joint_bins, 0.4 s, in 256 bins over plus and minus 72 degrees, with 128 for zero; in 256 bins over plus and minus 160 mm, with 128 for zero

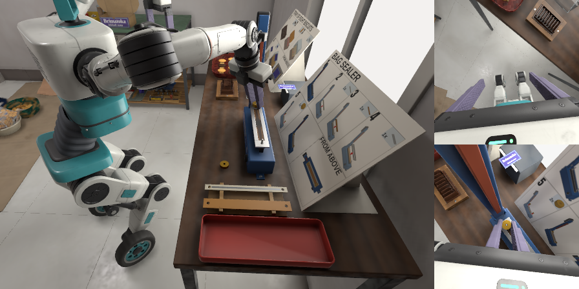R joints 8 115 -6 111 -73 62 17, 444 -456 100, 38 1 -92, 3 -100 0, 24. L joints 127 13 -91 89 -54 97 -102, 373 6 210, 0 0 -100, 0 -100 0, 128. Torso joints 212. Base. Camera -115 -870 504, 51 55 -66, 74 -67 1

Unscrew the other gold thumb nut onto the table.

103 114 156 98 152 152 29 28 128 128 128 128 128 128 128 255 128 128 128 128
